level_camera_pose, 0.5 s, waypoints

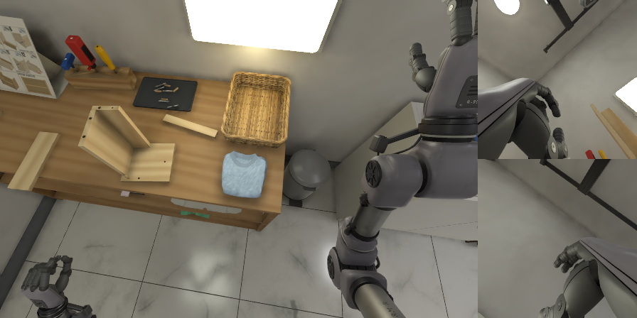R 286 199 305, 5 1 100, -14 -99 2, 68, tips 14 5 124, 24 88 126, 5 88 125, -15 88 121, -37 89 109. L -506 653 -7, 6 0 100, 1 100 0, 8, tips 15 -30 108, 22 -62 110, 5 -43 74, -11 -40 66, -27 -37 59. Base. Head 0 66. Camera 1529, 0 91 41, 100 0 0
R572550326505501600486401502068t500500500i500500500m500500500r500500500l500500500 L373663248506500600501600500008t500500500i500500500m500500500r500500500l500500500 B500500500 E500500

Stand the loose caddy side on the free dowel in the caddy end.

R572550326505501600486401502069i500499500l500500501 L371664245503500600500600500007i500501500l500500499
